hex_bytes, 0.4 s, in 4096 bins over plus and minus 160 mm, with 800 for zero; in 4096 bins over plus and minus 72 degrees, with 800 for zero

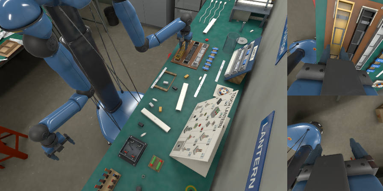R -524 840 240, -2 100 -5, -61 -5 -79, 94. L 195 864 975, 1 100 0, 86 -1 -50, 32. Base. Camera 908, -10 83 55, 99 12 0

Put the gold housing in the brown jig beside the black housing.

80080080080080080000080280387D800800800C2B800800800
